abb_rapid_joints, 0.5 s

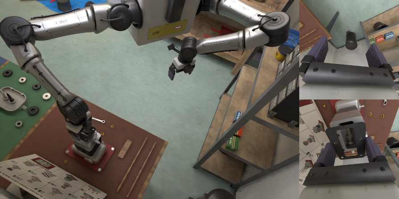R joints 34 96 -60 118 82 -65 -12, 325 -514 257, 0 0 -100, -60 80 0, 73. L joints 107 7 -116 138 -96 61 -52, 250 13 319, 0 0 -100, 0 100 0, 94. Torso joints 518. Base. Camera 774 -526 1164, -44 33 -84, 44 89 12
T_ROB_R: MoveAbsJ [34.1,95.9,-60.1,117.6,82.1,-64.8,-12.2], vmax, fine, tool0;
T_ROB_R: g_MoveTo 73.3;
T_ROB_L: MoveAbsJ [107.1,7.3,-116.4,138.1,-96.4,61.4,-51.5], vmax, fine, tool0;
T_ROB_L: g_MoveTo 94.0;
Set_torso [518.1];
Set_base [0.0,0.0,0.0];

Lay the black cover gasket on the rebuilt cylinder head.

T_ROB_R: MoveAbsJ [33.8,95.4,-60.3,117.5,81.4,-64.6,-11.8], vmax, fine, tool0;
T_ROB_R: g_MoveTo 70.5;
Set_base [-0.1,-0.1,0.0];
